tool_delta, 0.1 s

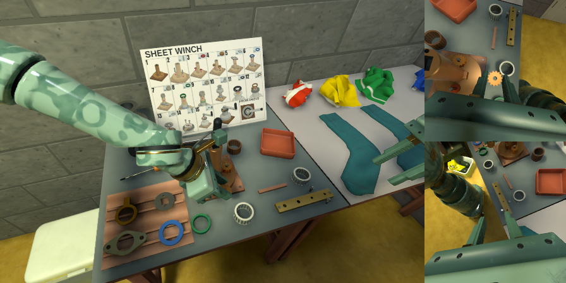R 367 342 252, -58 81 -5, -7 1 100, 41. L 29 425 258, 57 81 11, 21 -1 -98, 31. Base. Head 6 46. Camera 1297, 0 72 70, 100 0 0

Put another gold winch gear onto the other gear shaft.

R500500500 L484471479502500498491 B500500500 E501500
